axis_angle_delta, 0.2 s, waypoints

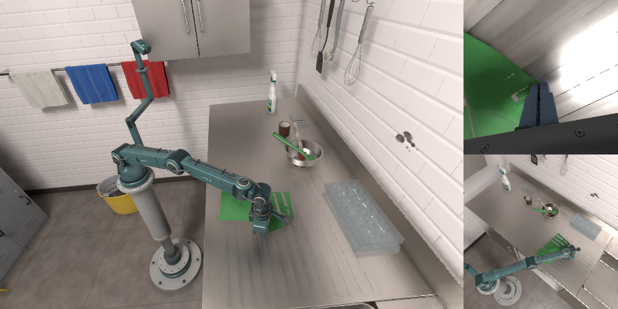R 571 -358 914, 5 3 -100, -34 -94 -4, 2. Camera 478 -807 1647, 1 78 -62, 100 -6 -7

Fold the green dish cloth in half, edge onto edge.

position: 0.1 0.4 -0.2; rotation: 0.32 0.94 0.07 0.1; gripper: 0.2
